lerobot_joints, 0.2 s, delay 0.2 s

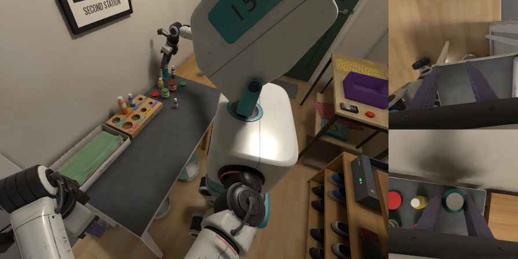R joints 103 70 -100 61 91 -72 3, 557 -620 123, 37 -9 -93, -22 -97 0, 40. L joints 105 67 -85 107 -79 105 -62, 413 342 179, 0 0 -100, 97 -23 0, 52. Torso joints 342. Base. Camera 137 394 728, 12 -65 -75, -97 -24 5
{"right_j1.pos": 102.9, "right_j2.pos": 70.3, "right_j3.pos": -99.7, "right_j4.pos": 60.8, "right_j5.pos": 91.2, "right_j6.pos": -72.0, "right_j7.pos": 3.2, "right_grip.pos": 32, "left_j1.pos": 104.6, "left_j2.pos": 67.2, "left_j3.pos": -85.1, "left_j4.pos": 106.9, "left_j5.pos": -79.0, "left_j6.pos": 105.5, "left_j7.pos": -61.7, "left_grip.pos": 41, "t1.pos": 341.7, "forward.pos": 0.0, "left.pos": 0.0, "turn_left.pos": 0.0}

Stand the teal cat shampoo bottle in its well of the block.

{"right_j1.pos": 108.4, "right_j2.pos": 73.8, "right_j3.pos": -97.0, "right_j4.pos": 70.3, "right_j5.pos": 87.5, "right_j6.pos": -79.9, "right_j7.pos": 9.1, "right_grip.pos": 24, "left_j1.pos": 104.6, "left_j2.pos": 67.3, "left_j3.pos": -85.1, "left_j4.pos": 106.9, "left_j5.pos": -79.0, "left_j6.pos": 105.4, "left_j7.pos": -61.8, "left_grip.pos": 41, "t1.pos": 341.7, "forward.pos": 0.0, "left.pos": 0.0, "turn_left.pos": 0.0}
